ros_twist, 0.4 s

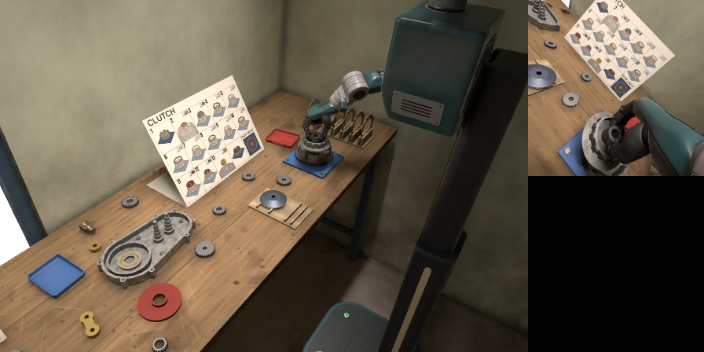R 397 -198 132, -1 0 -100, 96 29 -1, 22, tips 15 28 124, 24 65 125, 6 65 125, -10 43 56, -22 42 51. Base. Camera -135 881 861, 45 -65 -61, -81 -58 2

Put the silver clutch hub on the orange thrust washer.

twist: {linear: {x: 0.038, y: -0.084, z: -0.013}, angular: {x: 0.02, y: 0.00, z: -0.10}}
gripper: {position: 0.007}
thumb: {thumb_x: 0.000, thumb_y: 0.000, thumb_z: 0.000}
index: {index_x: 0.000, index_y: 0.000, index_z: 0.000}
middle: {middle_x: 0.000, middle_y: 0.000, middle_z: 0.000}
ring: {ring_x: 0.000, ring_y: 0.000, ring_z: 0.000}
little: {little_x: 0.000, little_y: 0.000, little_z: 0.000}
cmd_vel: {linear: {x: 0.000, y: 0.000}, angular: {z: 0.000}}
